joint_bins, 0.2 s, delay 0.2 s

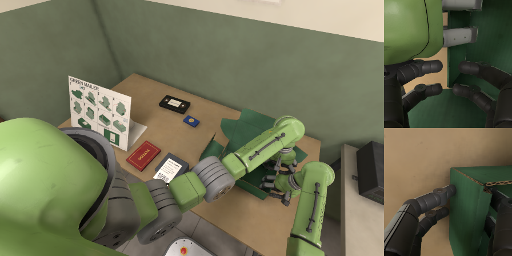R joints -1 -9 51 58 57 -123 -44, 502 -128 29, 0 24 -97, -1 97 24, 18, tips 19 5 142, 18 39 147, -18 38 148, -18 -6 144. L joints -28 24 41 35 48 -113 -26, 572 -112 108, 4 -23 -97, 4 97 -23, 19, tips 18 20 131, 18 -15 131, -18 -15 131, -18 15 131. Torso joints 718. Base. Camera 99 38 780, 55 33 -77, 51 -86 0

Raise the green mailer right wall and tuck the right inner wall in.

128 128 128 128 128 128 128 7 128 128 128 128 128 128 128 128 128 128 128 128 127 131 121 127 125 137 124 8 128 126 128 128 130 128 128 130 128 128 126 128 128 128 128 128
